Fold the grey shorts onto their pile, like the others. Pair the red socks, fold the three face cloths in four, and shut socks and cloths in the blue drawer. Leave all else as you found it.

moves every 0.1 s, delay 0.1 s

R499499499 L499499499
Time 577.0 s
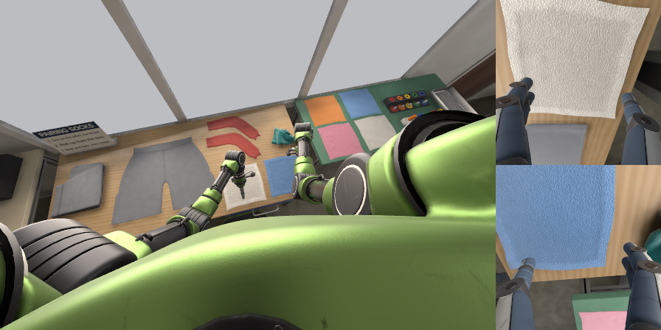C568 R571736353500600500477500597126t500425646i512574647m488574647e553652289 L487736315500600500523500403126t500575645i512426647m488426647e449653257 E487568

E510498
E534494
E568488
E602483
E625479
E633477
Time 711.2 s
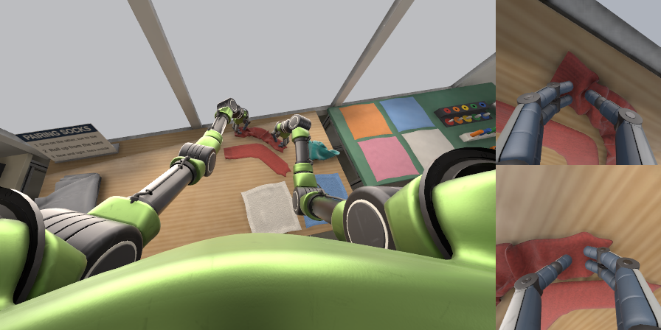C566 R542709381500600499574499433015t500483645i512515647m488516646e552652282 L488708403500600500583500555015t500517645i512485647m488486647e456626312 E495566

Rt500504500i500495500m500496500 Lt500496500i500505500m500505500
Rt500504500i500495500m500496500 Lt500496500i500505500m500506500
Rt500504500i500495500m500496500 L500500498t500496500i500505500m500506500
Rt500504500i500495500m500496500 L500501498t500496500i500505500m500506500
Rt500504500i500496500m500496500 L500502498t500496500i500505500m500506500
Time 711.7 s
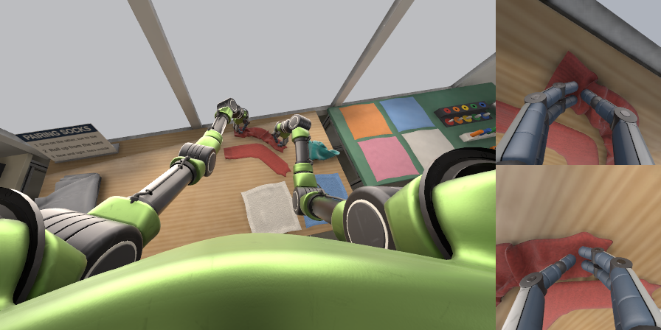C566 R542709381500600499574499433004t500488645i512508647m488511646e552652282 L488708403500600500583500555003t500512645i512492647m488493647e456626312 E495566

R500500499t500504500m500496500 L500502499t500495500i500505500m500506500
Rt500504500m500496500 L499502499t500495500i500506499
R499501499t500503499i500496499m500498499 L499502499t500495500i500504500
R499501499t500511495i500490496m500492497 L499502498t500494500m500502499
R499501499t500518489i500484492m500486493 L499502498t500497499i500502499m500503498
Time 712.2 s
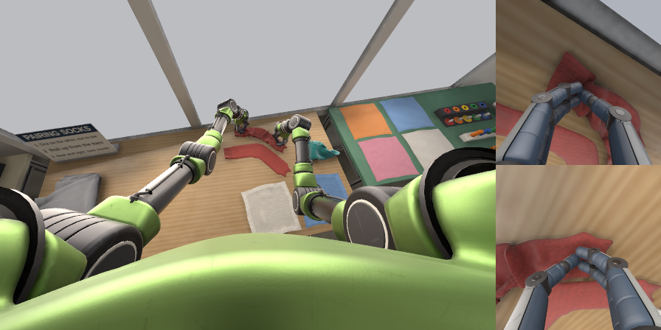C566 R542709381500600499574499433000t500494645i512504647m488505646e552652282 L488710403500600500583500555000t500507646i512497647m488498648e456625313 E495566

Rt500516491i500486493 L500502498t500488494i500511495m500511495
R500501499t500509496i500492496m500494497 L500502498t500480488i500518491m500517491
R500501499t500502500i500498499m500499500 Lt500476484i500521488m500521488
R500502499t500498501i500501500m500502501 Lt500477486i500519489
R500502499 Lm500518489
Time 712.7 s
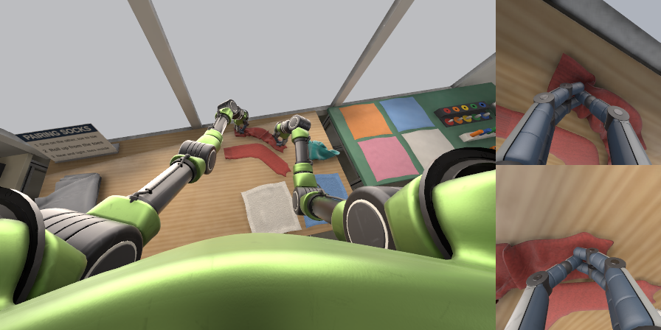C566 R543710381500600499574499433000t500496644i512502646m488503645e552652283 L489711403500600500583500555000t500502644i512501646m488501646e456624314 E495566

R499503499m500501500 L499500499
R499503499t500501499i500497499m500499500 L499501499
Rt500510495i500490496m500493497
Rt500518490i500484492m500486493 L499501498
Rt500520488i500482490m500485491
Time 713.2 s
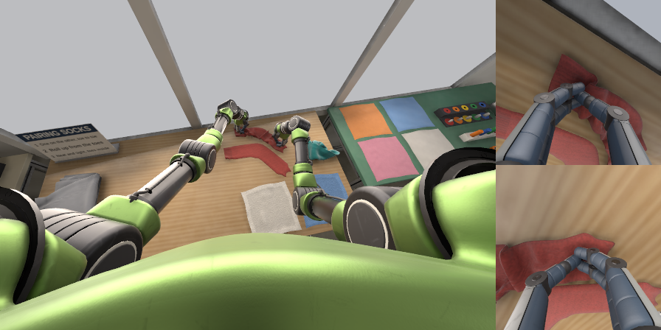C566 R542711381500600499574500433000t500497643i512502646m488503645e552652283 L488711403500600500583500555000t500502644i512501646m488501646e456624314 E495566

R500501500i500483491m500486492
Rt500517490 Lm500517490
L499502498
R500501499
hold
R499502499
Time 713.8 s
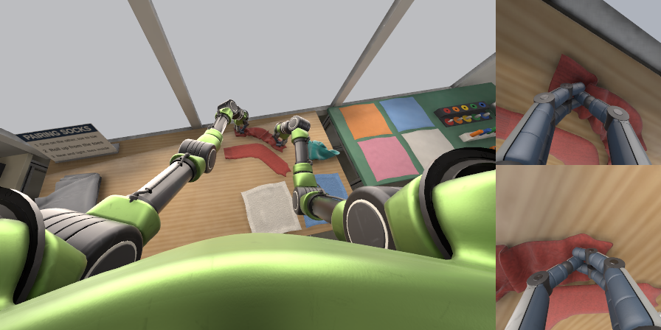C566 R543711381500600499574500433000t500499642i512500645m488502644e552652283 L488711403500600500583500555000t500502644i512501646m488501646e456624315 E495566

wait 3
R500501499 L499501498
hold
hold
R499502499 L499502498
hold
hold
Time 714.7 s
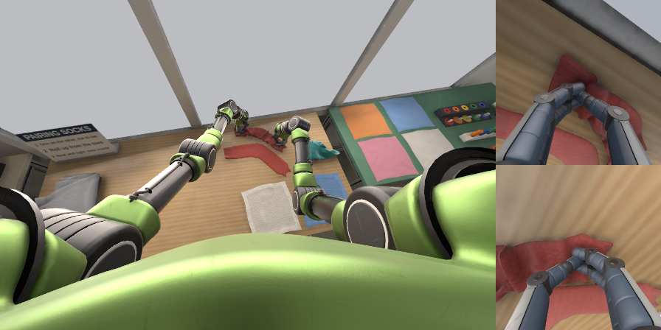C566 R543711381500600500574500433000t500499642i512500645m488502644e552652283 L488711403500600500583500555000t500502644i512501646m488501646e456624315 E495566

R500501499
hold
hold
R499502499
hold
L499501498
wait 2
R500491499 L500489498
R500482499500501500500t500511493i500490494m500492495 L499479498500501500500t500485491i500512493m500511493
R501480498t500496500i500505499m500505500 L498478499500502500500t500502498i500495498m500495498
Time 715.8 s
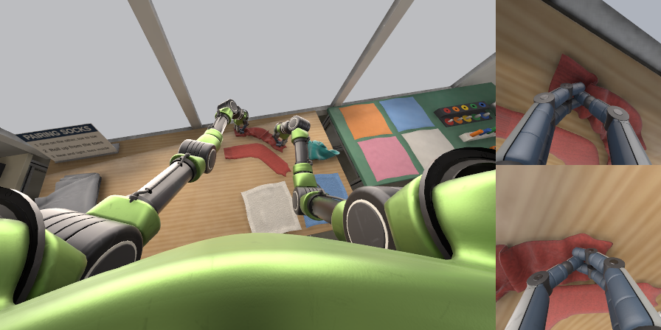C566 R542711381500600499574499433000t500499642i512500645m488502644e552652283 L488710403500600500583500555000t500502644i512501646m488501646e456624314 E495566

R501486496t500482503i500519501m500518502 L495485499t500516501i500484500m500485500
R502493494t500481503i500517501m500519502 L494494499500502500500t500520502i500480501m500480501
R502498495t500482503i500517502m500516502 L493497501500502500500t500519503i500481502m500481502
R502499496 L493498502500503500500t500510501
R502500496 L493499502
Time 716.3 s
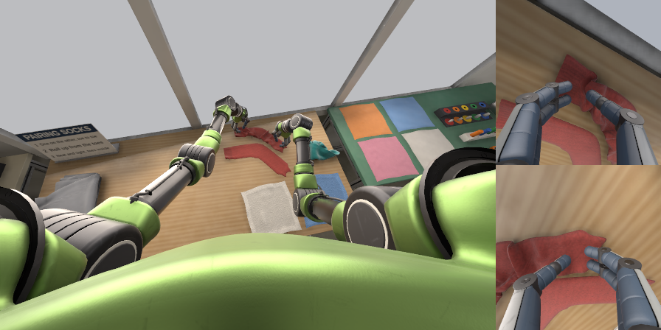C566 R543706380500600500573500432025t500479645i512519646m488521646e552652281 L487705403500600500585500553024t500522645i512480647m488480646e455627312 E495566

R502499495 L493499501500502500500
R502500494 L494500500500502500500
R501503495i500501500 L495503500
R500507497 L497507499
R500509499 L498510499
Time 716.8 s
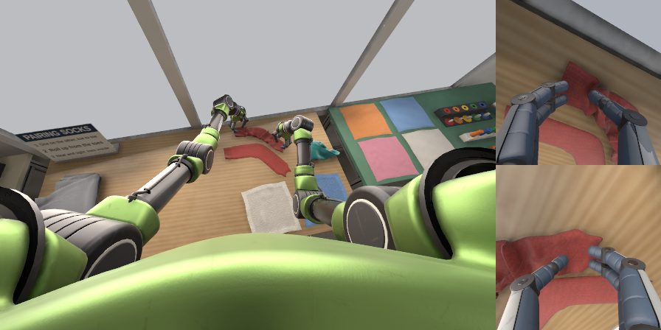C566 R544707378500600500573500432030t500476646i512523647m488523647e552653280 L484706404500600499586500550030t500524645i512477647m488477647e454624314 E495566

R500510499 L499511499
R500507499
hold
L500500498
hold
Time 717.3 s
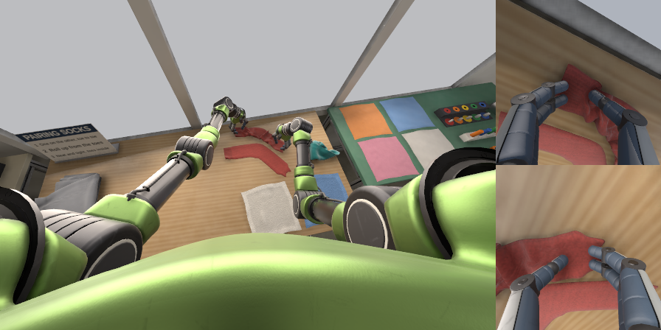C566 R544710378500600499573500432030t500476646i512523647m488523647e552653279 L484710404500600500586500550030t500524645i512477647m488477647e454622316 E495566

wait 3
R500500500 L499500498
R500501499 L499502498
L499502498
R499501499 L499503498
hold
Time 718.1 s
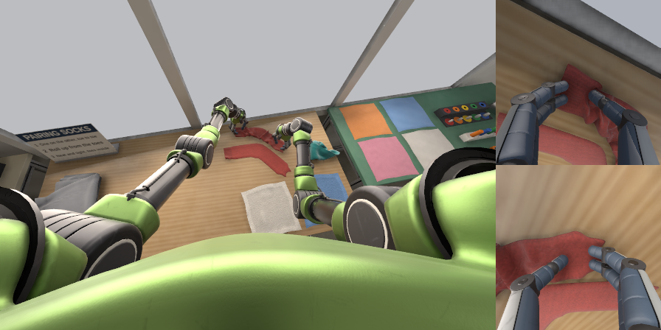C566 R544711378500600500573500432030t500476646i512523647m488523647e552653280 L484710405500600500586500550030t500524645i512477647m488477647e454621317 E495566

L499502498
R499501500 Lt500501501
L499501498
hold
R500501499 Lt500502501
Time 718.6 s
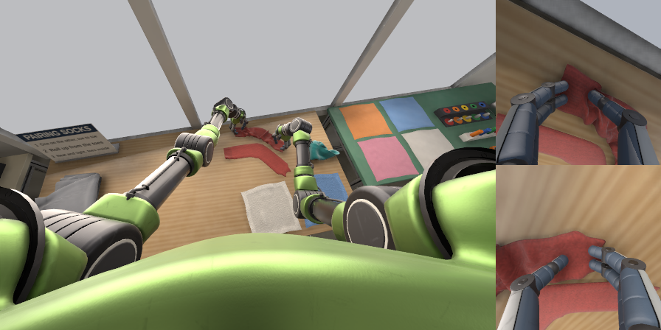C566 R544711378500600500573500432030t500476645i512523647m488523647e552653280 L485710405500600500586500550029t500523645i512477647m488477647e455620318 E495566

R500502499
Rt500499500
Lt500503501
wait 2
Rt500504500i500495500m500495500 L498502497t500496501i500505500m500505500
L497502497t500496500
Rt500504500i500495500m500495500 L496502496t500495500i500505500m500505500
Rt500504500i500495500m500495500 L495502495t500495500i500505500m500505500
Rt500504500i500495500m500495500 L495501494t500495500i500505500m500505500
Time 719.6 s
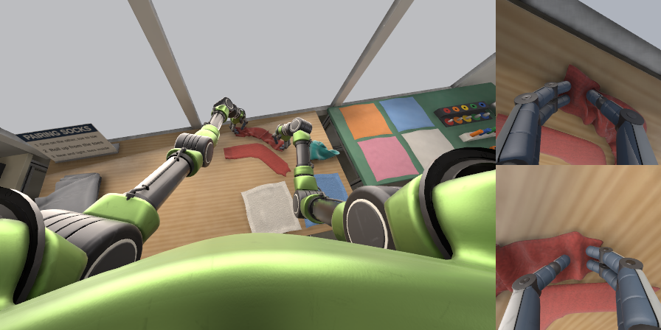C566 R544711379500600500573500432022t500480645i512519646m488519646e552653280 L484710405501600500586499550022t500520645i512481647m488481647e454620318 E495566

Rt500504500i500495500m500495500 L495502494t500495500i500505500m500505500
Rt500504500i500495500m500495500 L495502495t500495500i500505500m500505500
Rt500504500i500496500m500496500 L495502495t500496500i500505500m500505500
Rt500504500i500496500m500496500 Lt500496500i500505500m500506500
Rt500504500i500496500m500496500 L495501495t500496501i500506500m500506500
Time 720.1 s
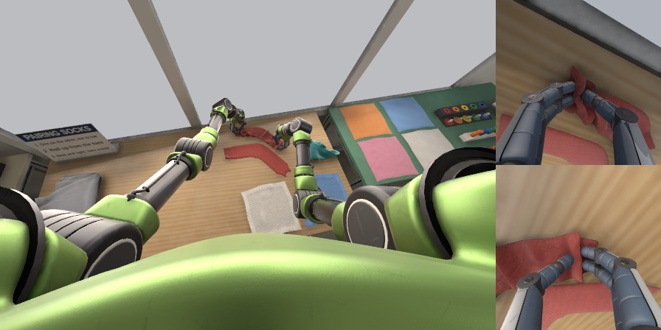C566 R544711379500600500573500432009t500486645i512512646m488511646e552653280 L483710404500600500586500550007t500513645i512489647m488489647e453624315 E495566

Rt500504500i500496500m500496500 L496502496t500496501i500506500m500506500
Rt500504500i500496500m500496500 Lt500495500i500506499m500506499
Rt500504500i500496500m500496500 Lt500499499i500507499m500507499
R500502499500500500500t500504500i500496500m500495500 Lt500498499i500505499m500505499
Rt500504500i500495500m500495500 Lt500488495i500509496m500509496
Rt500500499i500495500m500494500 L499502497t500479490i500515492m500515492
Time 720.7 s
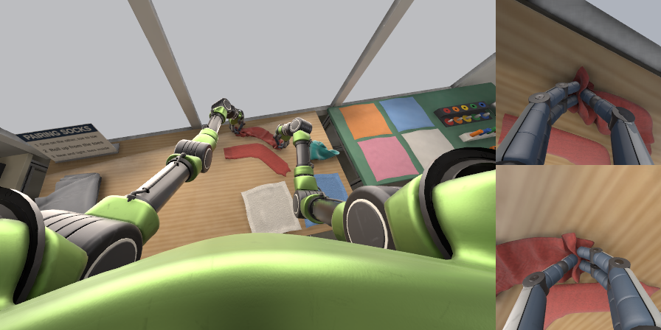C566 R544711379500600500573500432000t500491646i512506647m488507647e552653280 L482710404500600500586500550001t500512646i512494648m488494648e453624315 E495566

Rt500500499i500494499m500498499 Lt500473485i500520489m500520489
Rt500510496i500493496m500492496
Rt500520491i500487493m500486493
R499502498t500526486i500482490m500481490
hold
R500501498 L499501497
R504494496500501500500 L500494495500501500500
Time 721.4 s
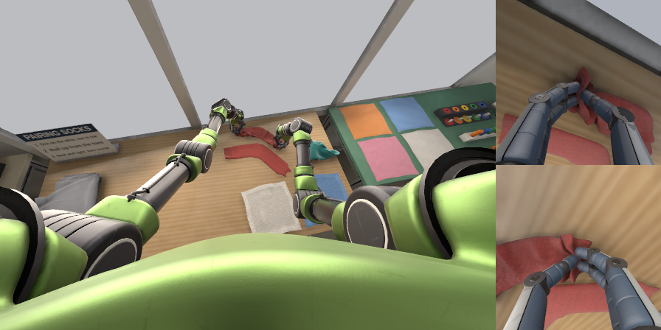C566 R544711379500600500573500432000t500492645i512504646m488505647e552653280 L482710404500600500586500550000t500510646i512494647m488494647e453625314 E495566

R508486494500502500500 L501487493
R512479493500503500500 L502480491500502500500
R514475492500504500500 L503475491
R515474492500504500500 L504474491500502501500
R514474492500504500500 L504474491
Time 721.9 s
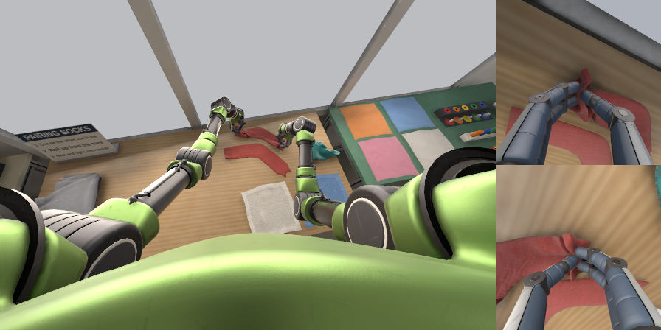C566 R548705376500600500571500430000t500492645i512504646m488505647e553653277 L483704401500600500587500549000t500510646i512494647m488494647e452631308 E495566

R514475493500503500500 L504476491500502500500
R513475493500503500500 L503476492
R509476494 L502477493
R505476495 L501476495
R501477496 L499477496
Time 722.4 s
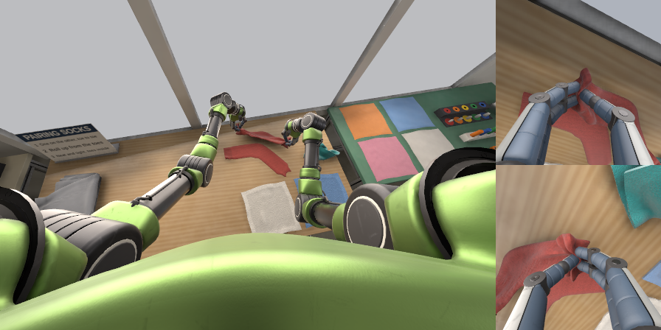C566 R553695374500600500568500427000t500492645i512504646m488504647e554654276 L484695398500600500588500547000t500510646i512494647m488494647e452634304 E495566

R499478496 L499478496
R498478496 L498479496
R498478496 L498478496
R498478496 L498478496
R498479497 L498479496
